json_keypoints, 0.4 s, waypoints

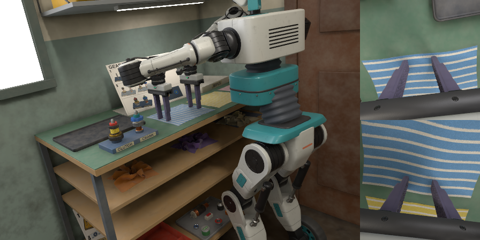R 406 115 14, 0 0 -100, 99 14 0, 51. L 375 318 14, 1 0 -100, 99 15 1, 51. Base. Camera -799 937 429, 81 -49 -31, -55 -83 -14
{"right": {"points": [405.5, 114.8, 133.5, 370.7, 109.8, 13.5, 440.6, 119.6, 13.6]}, "left": {"points": [374.0, 318.7, 134.3, 410.0, 323.5, 14.5, 339.7, 312.9, 14.0]}, "base": [0.0, 0.0, 0.000]}

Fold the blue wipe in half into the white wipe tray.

{"right": {"points": [405.2, 114.6, 129.6, 372.2, 109.6, 9.5, 439.1, 119.6, 9.8]}, "left": {"points": [374.1, 318.8, 132.7, 408.7, 323.4, 13.0, 341.4, 313.2, 12.5]}}
